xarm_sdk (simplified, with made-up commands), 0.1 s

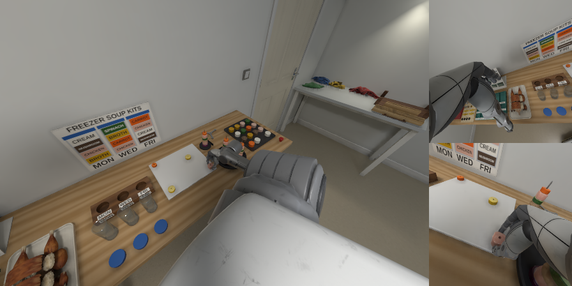R 409 -550 36, 11 27 -96, 93 -37 0, 20, tips 14 25 134, 16 76 136, 7 47 80, -10 44 71. L 473 118 636, 0 0 -100, -100 0 0, 104, tips 9 10 133, 25 -112 135, 6 -113 135, -11 -113 131. Base. Head -59 43. Camera 96 -73 764, 37 -63 -68, -86 -51 0
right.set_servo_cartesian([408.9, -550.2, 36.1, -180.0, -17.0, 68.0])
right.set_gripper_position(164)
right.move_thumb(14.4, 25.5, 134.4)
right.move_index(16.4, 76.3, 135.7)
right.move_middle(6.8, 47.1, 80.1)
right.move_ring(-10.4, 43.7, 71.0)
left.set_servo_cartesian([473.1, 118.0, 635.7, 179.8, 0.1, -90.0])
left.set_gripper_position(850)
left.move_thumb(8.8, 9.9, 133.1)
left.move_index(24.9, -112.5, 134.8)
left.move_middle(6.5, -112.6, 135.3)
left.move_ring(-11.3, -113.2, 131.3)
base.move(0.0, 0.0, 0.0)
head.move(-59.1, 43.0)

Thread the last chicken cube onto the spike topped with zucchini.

right.set_servo_cartesian([408.5, -550.8, 32.8, -180.0, -16.9, 67.9])
right.set_gripper_position(119)
right.move_thumb(15.4, 29.5, 134.4)
right.move_index(16.4, 70.3, 135.7)
right.move_middle(6.6, 47.1, 79.5)
right.move_ring(-10.4, 43.8, 70.7)
base.move(-0.1, 0.1, 0.0)
